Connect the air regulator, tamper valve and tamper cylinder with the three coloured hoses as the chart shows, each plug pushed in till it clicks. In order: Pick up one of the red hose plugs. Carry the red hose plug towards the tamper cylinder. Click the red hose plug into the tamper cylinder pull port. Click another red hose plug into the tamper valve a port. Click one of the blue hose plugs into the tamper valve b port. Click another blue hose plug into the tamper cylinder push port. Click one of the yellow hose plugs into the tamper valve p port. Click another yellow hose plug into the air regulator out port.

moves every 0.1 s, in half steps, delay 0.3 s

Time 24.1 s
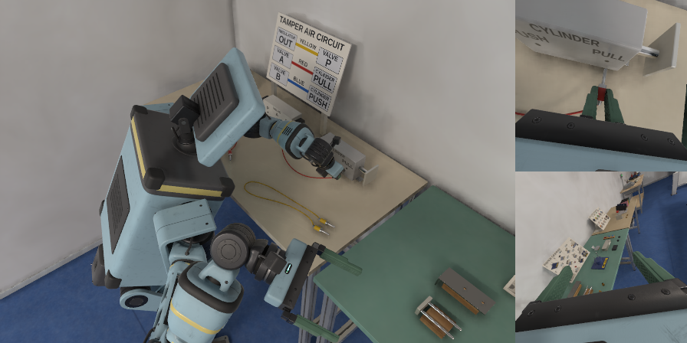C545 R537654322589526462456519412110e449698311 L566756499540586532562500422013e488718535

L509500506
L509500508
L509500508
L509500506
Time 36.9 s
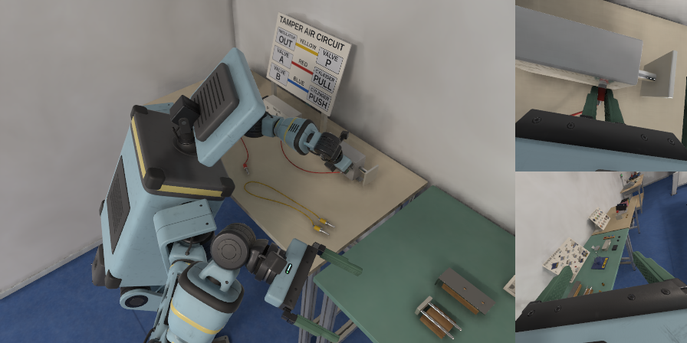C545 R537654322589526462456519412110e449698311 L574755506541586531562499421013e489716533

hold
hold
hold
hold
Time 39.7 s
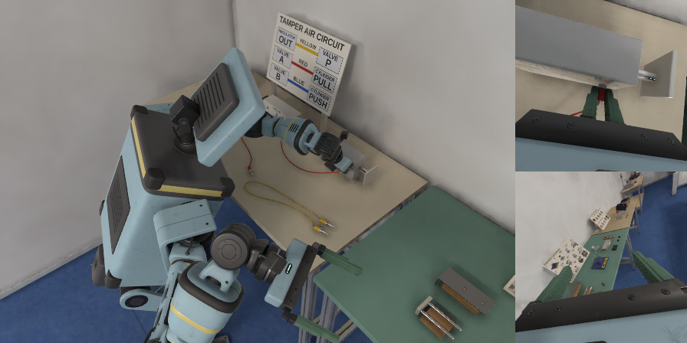C545 R537654322589526462456519412110e449698311 L574755506541586531562499421013e489716533

hold
hold
hold
hold
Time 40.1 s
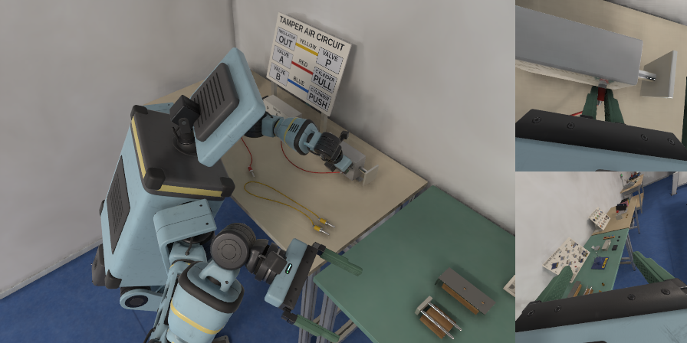C545 R537654322589526462456519412110e449698311 L574755506541586531562499421013e489716533

hold
hold
hold
hold
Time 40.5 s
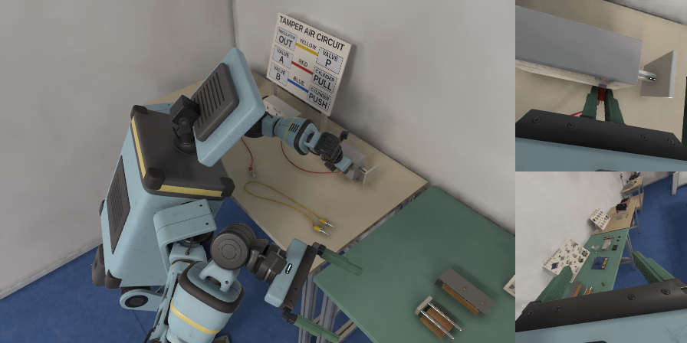C545 R537654322589526462456519412110e449698311 L574755506541586531562499421013e489716533

hold
hold
hold
hold
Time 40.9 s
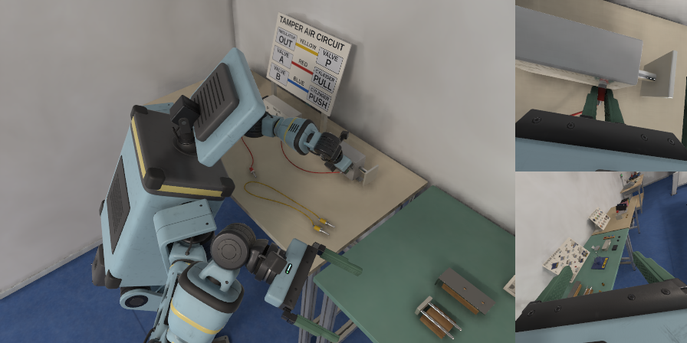C545 R537654322589526462456519412110e449698311 L574755506541586531562499421013e489716533

hold
hold
hold
hold
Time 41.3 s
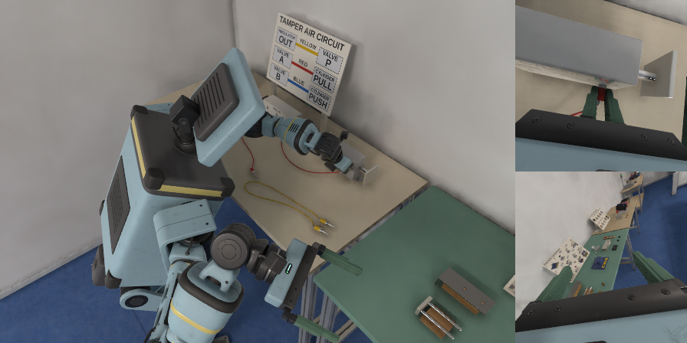C545 R537654322589526462456519412110e449698311 L574755506541586531562499421013e489716533

hold
hold
hold
hold
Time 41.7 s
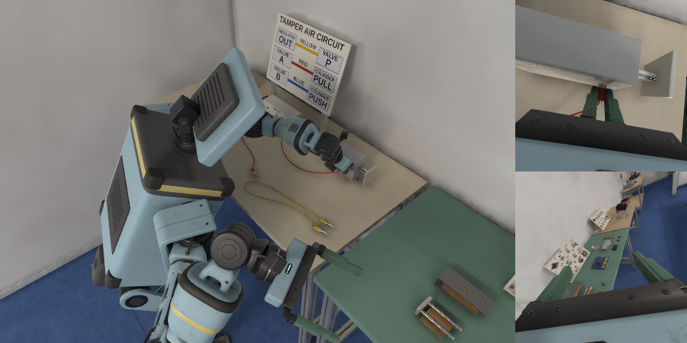C545 R537654322589526462456519412110e449698311 L574755506541586531562499421013e489716533

hold
hold
hold
hold
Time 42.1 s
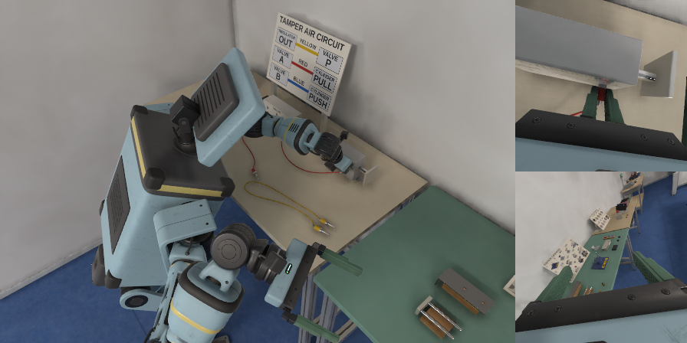C545 R537654322589526462456519412110e449698311 L574755506541586531562499421013e489716533

hold
hold
hold
hold
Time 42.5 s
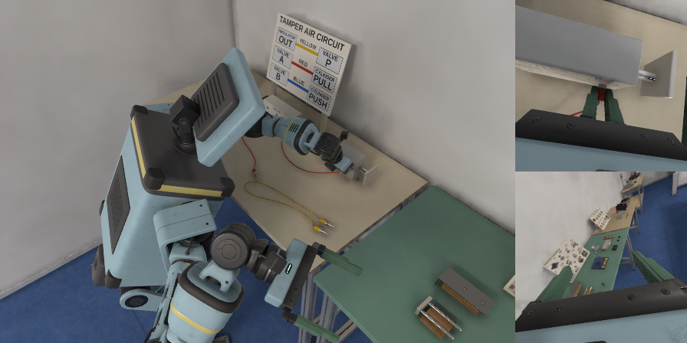C545 R537654322589526462456519412110e449698311 L574755506541586531562499421013e489716533

hold
hold
hold
hold
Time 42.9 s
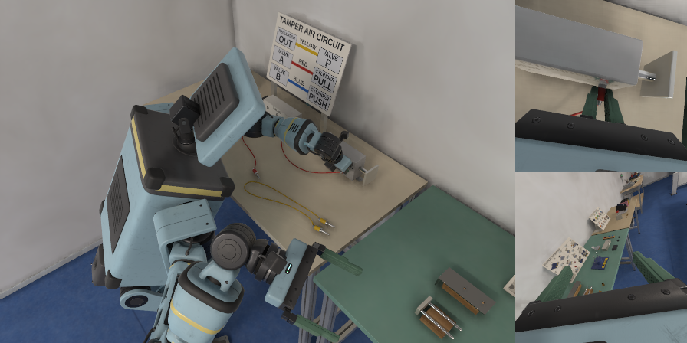C545 R537654322589526462456519412110e449698311 L574755506541586531562499421013e489716533

hold
hold
hold
hold
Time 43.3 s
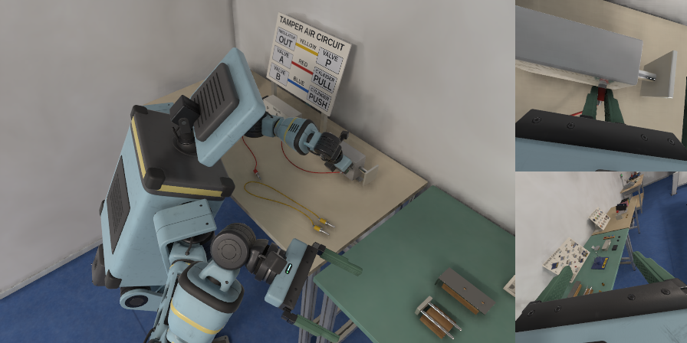C545 R537654322589526462456519412110e449698311 L574755506541586531562499421013e489716533

hold
hold
hold
hold
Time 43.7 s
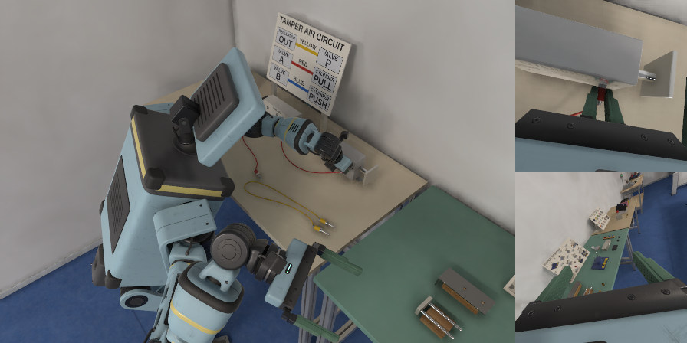C545 R537654322589526462456519412110e449698311 L574755506541586531562499421013e489716533

hold
hold
hold
hold
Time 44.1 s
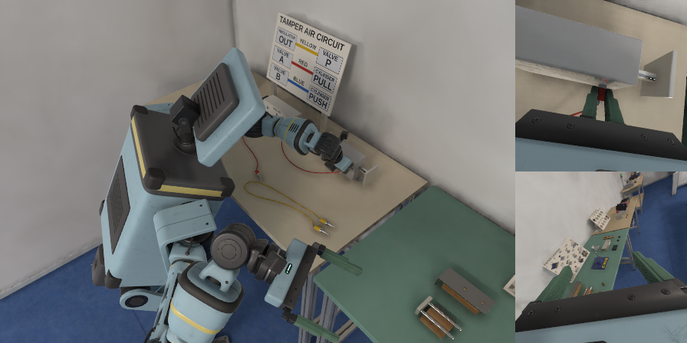C545 R537654322589526462456519412110e449698311 L574755506541586531562499421013e489716533

hold
hold
hold
hold
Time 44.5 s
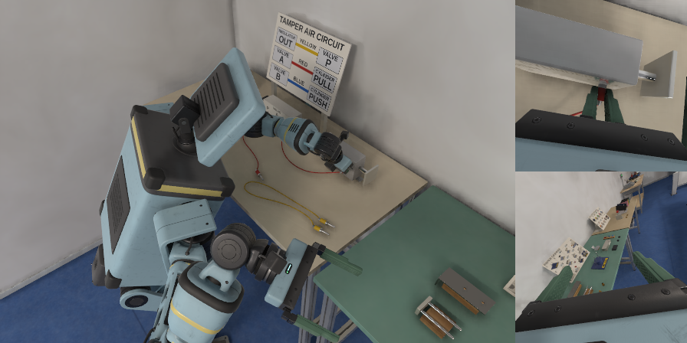C545 R537654322589526462456519412110e449698311 L574755506541586531562499421013e489716533

hold
hold
hold
hold
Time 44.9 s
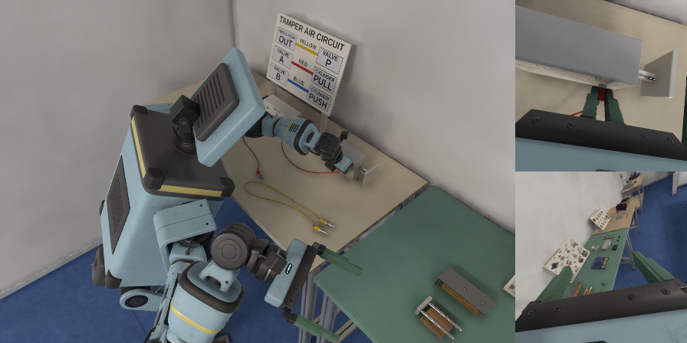C545 R537654322589526462456519412110e449698311 L574755506541586531562499421013e489716533

hold
hold
hold
hold
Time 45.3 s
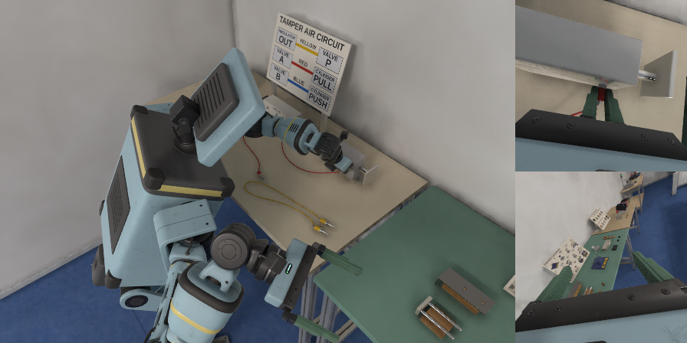C545 R537654322589526462456519412110e449698311 L574755506541586531562499421013e489716533

hold
hold
hold
hold
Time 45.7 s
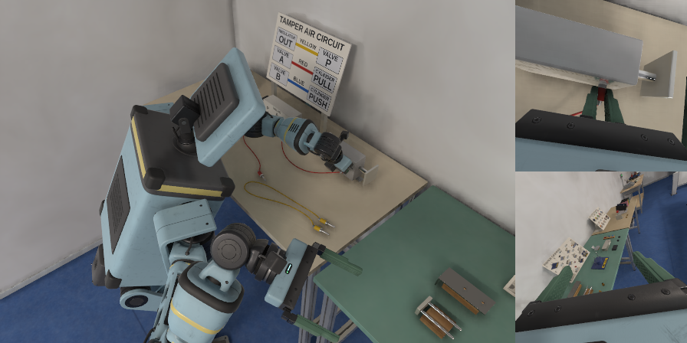C545 R537654322589526462456519412110e449698311 L574755506541586531562499421013e489716533

hold
hold
hold
hold
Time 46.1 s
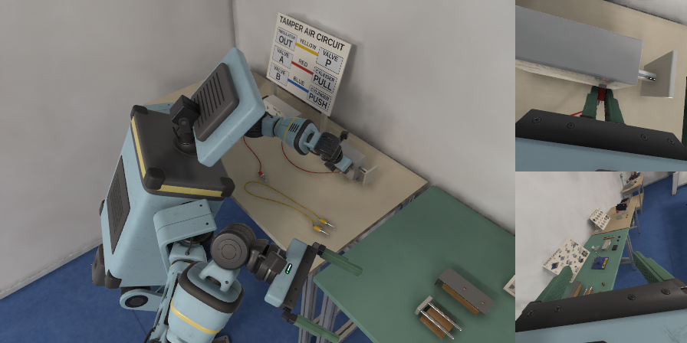C545 R537654322589526462456519412110e449698311 L574755506541586531562499421013e489716533

hold
hold
hold
hold
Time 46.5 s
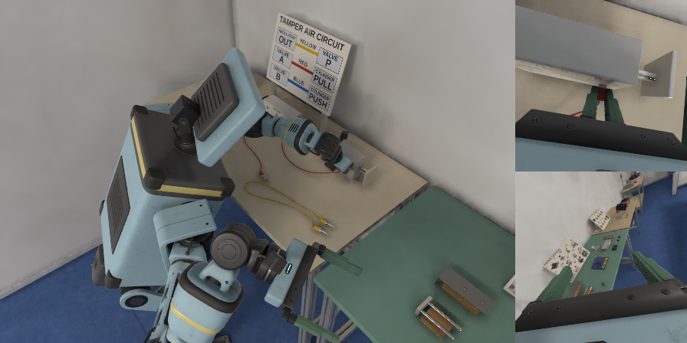C545 R537654322589526462456519412110e449698311 L574755506541586531562499421013e489716533

hold
hold
hold
hold
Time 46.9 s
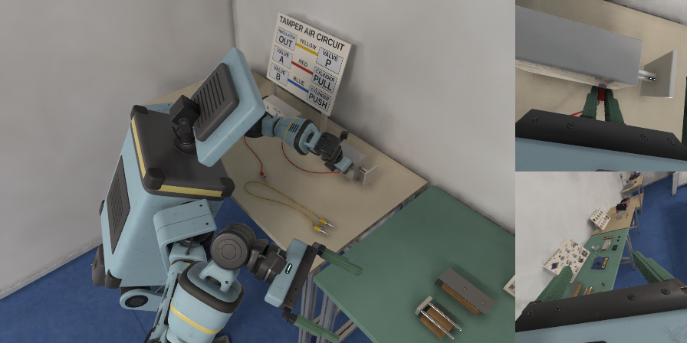C545 R537654322589526462456519412110e449698311 L574755506541586531562499421013e489716533

hold
hold
hold
hold
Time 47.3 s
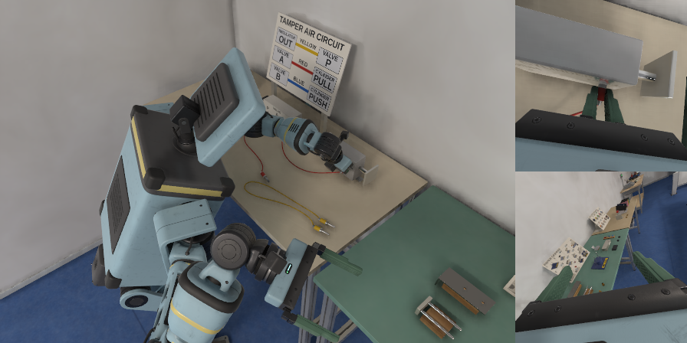C545 R537654322589526462456519412110e449698311 L574755506541586531562499421013e489716533

hold
hold
hold
hold
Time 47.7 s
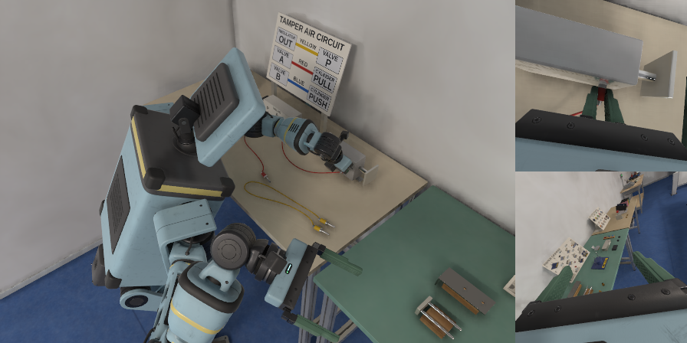C545 R537654322589526462456519412110e449698311 L574755506541586531562499421013e489716533

hold
hold
hold
hold
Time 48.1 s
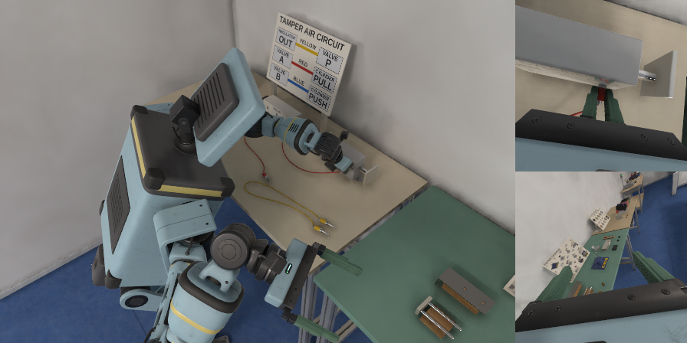C545 R537654322589526462456519412110e449698311 L574755506541586531562499421013e489716533

hold
hold
hold
hold
